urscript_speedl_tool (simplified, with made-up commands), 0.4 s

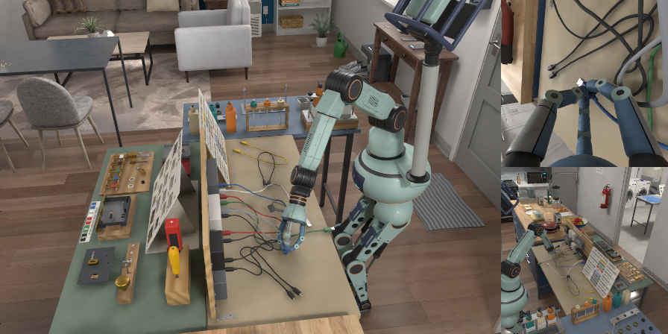R 108 1059 1044, -25 69 -68, 24 73 64, 4, tips 0 -2 144, 13 4 147, -12 6 147. Base. Camera 1965, -1 57 82, 100 2 0

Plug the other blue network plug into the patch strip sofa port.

speedl(in_tool([-0.054, -0.018, -0.031, 0.00, 0.00, 0.00]), a=5)
rq_move(255)
set_thumb([0.000, 0.000, 0.000])
set_index([0.000, 0.000, 0.000])
set_middle([0.000, 0.000, 0.000])
set_base([0.000, 0.000, 0.000])
